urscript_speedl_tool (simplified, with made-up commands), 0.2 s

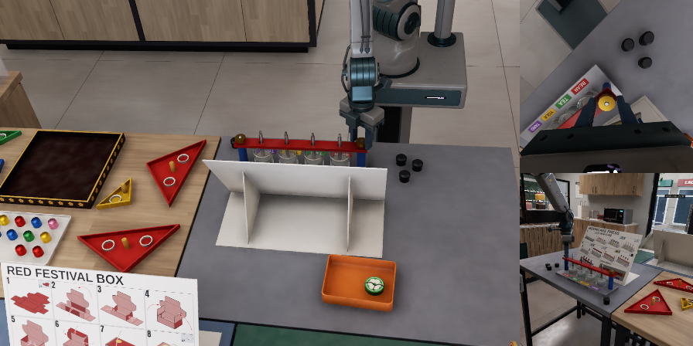R 160 1083 1214, 0 100 1, 70 0 -72, 39. Base. Camera 1202, -7 69 72, 99 10 0

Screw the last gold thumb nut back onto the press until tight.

speedl(in_tool([-0.001, 0.003, 0.000, 0.00, 0.00, 0.08]), a=5)
rq_move(165)
set_base([0.000, 0.000, 0.00])
